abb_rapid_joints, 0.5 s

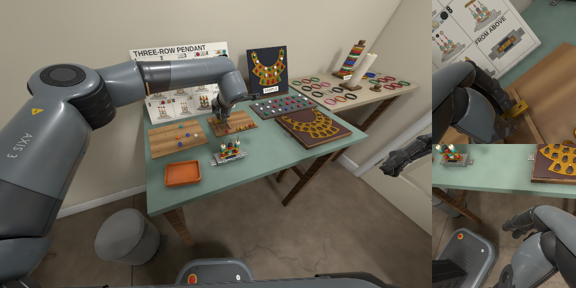R joints -51 79 75 112 134 -110 22, 265 -435 1015, -60 47 -65, 79 25 -56, 96, tips 17 -13 122, 29 106 123, 6 107 125, -18 107 121. L joints 101 29 -87 69 -113 76 -98, 649 -50 888, 5 2 -100, -96 -28 -5, 10, tips 17 -34 123, 25 -60 125, 6 -60 124, -13 -42 57. Torso joints 512. Base. Head -2 46. Camera 131 -3 1267, 69 -2 -72, -4 -100 0
T_ROB_R: MoveAbsJ [-50.9,79.3,75.1,112.2,133.6,-110.5,22.0], vmax, fine, tool0;
T_ROB_R: g_MoveTo 96.0;
T_ROB_R: Set_thumb [16.9,-12.7,121.9];
T_ROB_R: Set_index [29.1,106.0,123.5];
T_ROB_R: Set_middle [5.6,107.0,124.6];
T_ROB_R: Set_ring [-18.0,106.8,121.1];
T_ROB_L: MoveAbsJ [100.8,29.3,-86.6,69.4,-113.0,76.0,-97.9], vmax, fine, tool0;
T_ROB_L: g_MoveTo 9.5;
T_ROB_L: Set_thumb [17.1,-33.8,123.2];
T_ROB_L: Set_index [24.7,-60.0,125.0];
T_ROB_L: Set_middle [5.6,-59.7,124.4];
T_ROB_L: Set_ring [-13.5,-42.0,57.0];
Set_torso [511.6];
Set_base [0.0,0.0,0.0];
Set_head [-2.1,46.1];

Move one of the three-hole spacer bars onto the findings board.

T_ROB_L: MoveAbsJ [99.9,28.8,-87.3,69.5,-113.9,75.1,-96.8], vmax, fine, tool0;
T_ROB_L: g_MoveTo 14.7;
T_ROB_L: Set_thumb [16.6,-30.7,123.6];
T_ROB_L: Set_index [24.7,-63.2,125.1];
T_ROB_L: Set_middle [5.6,-63.1,124.5];
T_ROB_L: Set_ring [-13.5,-41.2,56.8];
